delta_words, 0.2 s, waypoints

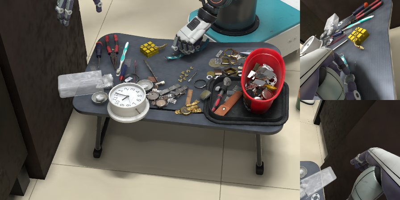R -228 751 1186, 0 100 0, -81 0 -58, 93, tips 15 -10 122, 21 103 119, 4 105 123, -13 105 119, -28 101 98. L 87 977 1287, 0 100 0, 89 0 46, 1, tips 18 -33 104, 18 -65 105, 7 -32 70, -8 -28 64, -17 -31 57. Camera 984, -3 68 73, 100 4 0

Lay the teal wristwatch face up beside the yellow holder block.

R right 0 L left 2 down 3 near 1 close 1t501488494i502512494m500501501r500500499l500500501
